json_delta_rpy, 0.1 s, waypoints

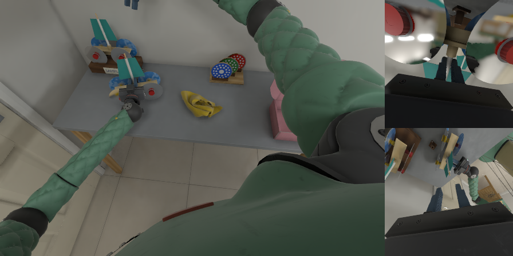R 913 -182 427, -16 39 -91, -92 -39 0, 32. L 866 -89 120, 95 -32 -5, 32 95 1, 12. Base. Camera 128 -35 750, 48 -25 -84, -46 -89 0

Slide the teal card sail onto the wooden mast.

{"right": {"position": {"x": 0.1, "y": 0.3, "z": -0.6}}, "left": {"position": {"x": 0.0, "y": 0.6, "z": -0.6}, "rotation": {"roll": -0.7, "pitch": 0.2, "yaw": -0.4}, "grip": 0.09}}
